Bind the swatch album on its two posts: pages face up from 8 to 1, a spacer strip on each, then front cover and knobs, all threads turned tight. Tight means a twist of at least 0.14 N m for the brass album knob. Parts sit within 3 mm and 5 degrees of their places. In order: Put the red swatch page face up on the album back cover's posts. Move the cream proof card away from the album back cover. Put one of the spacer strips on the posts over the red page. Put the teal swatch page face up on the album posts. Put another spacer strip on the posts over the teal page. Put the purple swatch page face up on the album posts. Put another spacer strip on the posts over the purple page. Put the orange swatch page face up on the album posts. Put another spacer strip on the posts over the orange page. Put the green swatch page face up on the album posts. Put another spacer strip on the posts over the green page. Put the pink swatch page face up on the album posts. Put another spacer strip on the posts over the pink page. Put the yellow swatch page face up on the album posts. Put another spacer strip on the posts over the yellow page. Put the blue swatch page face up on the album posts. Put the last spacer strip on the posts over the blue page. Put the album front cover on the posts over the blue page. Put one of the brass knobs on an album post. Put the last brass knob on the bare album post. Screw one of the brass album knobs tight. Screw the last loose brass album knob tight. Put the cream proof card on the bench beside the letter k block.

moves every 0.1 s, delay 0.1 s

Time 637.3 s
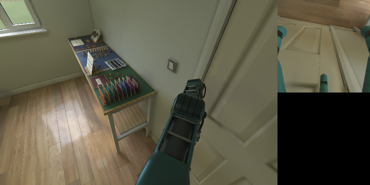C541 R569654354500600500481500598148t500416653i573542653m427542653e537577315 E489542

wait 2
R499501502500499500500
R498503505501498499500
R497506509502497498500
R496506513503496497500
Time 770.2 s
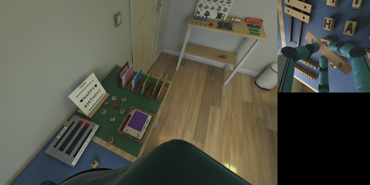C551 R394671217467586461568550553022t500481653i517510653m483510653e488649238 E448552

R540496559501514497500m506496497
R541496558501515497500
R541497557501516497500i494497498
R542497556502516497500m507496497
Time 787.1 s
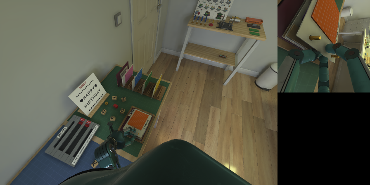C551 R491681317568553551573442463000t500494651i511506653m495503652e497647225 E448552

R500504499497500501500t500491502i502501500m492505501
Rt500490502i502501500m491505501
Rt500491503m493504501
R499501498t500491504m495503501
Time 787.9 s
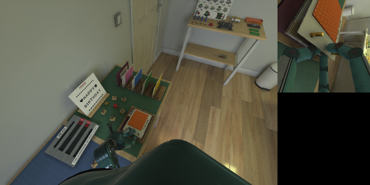C552 R489681315567555550574442464015t500487651i514508652m485509653e498647224 E448552

R490478486499499501500t500498500i502501500m499500500
R473476477494494506500t500493500i509505501m493504501
R454480467488488511500t500492500i509505501m492504501
R444489460485484514500
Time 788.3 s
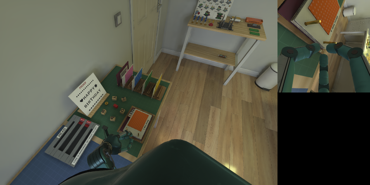C551 R483674307563559550577444469018t500482652i514508652m485509652e501647224 E448552

R442497457485483514500
R442502455485483513500
R443503454484483513500
R444504453484483512500
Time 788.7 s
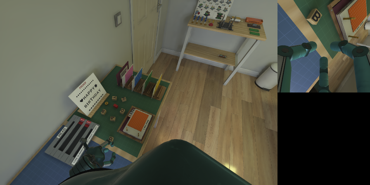C551 R460672290539579548590456500032t500475652i521512652m479512653e503647229 E448552

R444504453485483512500
R444504452485484511500
R445503450485484511500
R446502449485484511500
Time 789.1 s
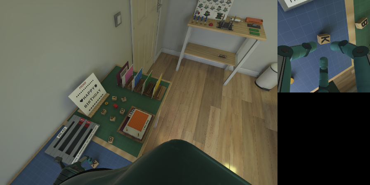C552 R436674269515592536592474529032t500475652i521512652m479512653e498648235 E448552

R447502449485485510500
R448501448485486510500
R448500447486486510500
R449500447486486509500
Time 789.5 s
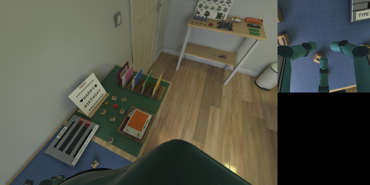C552 R414675247496598517585494552032t500475652i521512652m479512653e489649238 E448552

R449499446486486509500
R450498445485487509500
R451498444485488509500
R452498443486489508500
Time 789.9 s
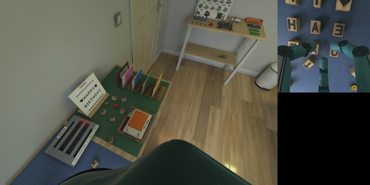C551 R393675224483599496573515567032t500475652i521512652m479512653e476648238 E448552

R454499443486489508500
R455501442485489508500
R457503444486490508500
R468504459489493506500
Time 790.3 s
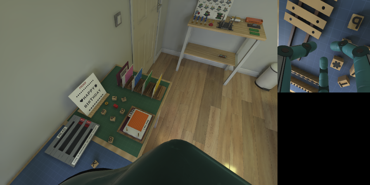C551 R374674199476593474558535573032t500475652i521512652m479512653e462644235 E448552

R480505475493496504500
R491503489
R497501497498500501500
hold
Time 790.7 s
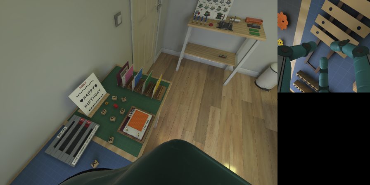C551 R365676186474589462551546573032t500475652i521512652m479512653e454641232 E448552

hold
hold
R500500500
R497506497
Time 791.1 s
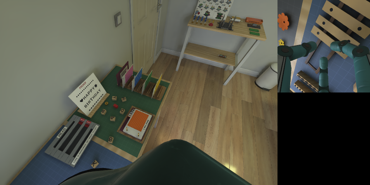C551 R365676186473588461551547572032t500475652i521512652m479512653e454641232 E448552

R492517493
R491522492
R494519494
R498511496
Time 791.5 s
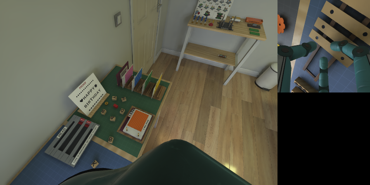C551 R362682184473588461551547572032t500475652i521512652m479512653e452640231 E448552

R502504497
R505501497
R507500495
R505500496
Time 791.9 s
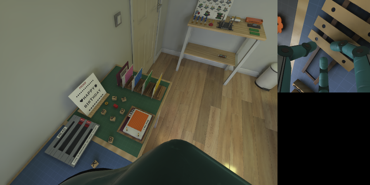C552 R363684182473588461551547572032t500475652i521512652m479512653e452640230 E448552

R501500499
R498501502
R499504502
R500505501
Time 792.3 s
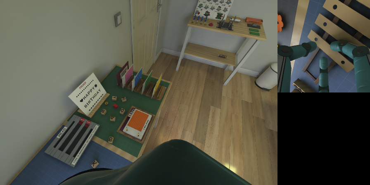C551 R364685182473588461551547572032t500475652i521512652m479512653e453640230 E448552

R500504500
R500503499
hold
hold
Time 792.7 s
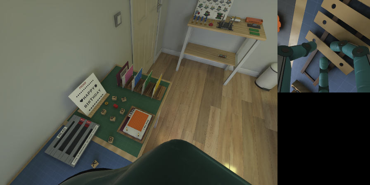C551 R363686182473588461551547572032t500475652i520512652m479512653e453640230 E448552

Rt500502501i499499501m503499500
Rt500504500i497498500m504497500
R500500500500500500500t500505500i496498500
Rt500502499m502499499
Rt500504498i495497497m505497497
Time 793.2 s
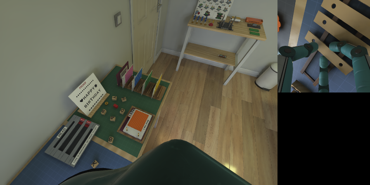C551 R364686182473588462551547572025t500479652i518511653m482511653e453640230 E448552

Ri495497497
Rt500503499i494497498m506497498
Rt500502500i495497498
hold
